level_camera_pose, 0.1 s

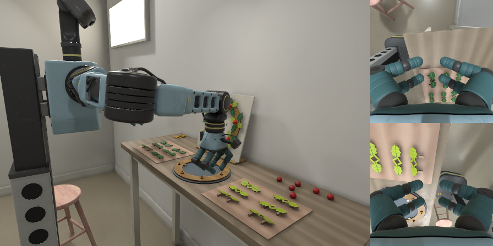R 91 304 662, 0 100 -1, -73 -1 -68, 25, tips 19 -21 109, 19 21 109, -19 21 109, -19 -21 109. L -268 304 1261, 0 100 -1, 86 0 51, 26, tips 19 21 109, 19 -21 109, -19 -21 109, -19 21 109. Base. Camera 397, 0 22 98, 100 -1 0
R523576416500600499427499432025t500500500i500500500m500500500r500500500 L433576565500600499586500551026t500500500i500500500m500500500r500500500 B500500500

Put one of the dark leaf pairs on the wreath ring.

R523576416500600500427499432025 L433576565500600499586500551027 B525452511
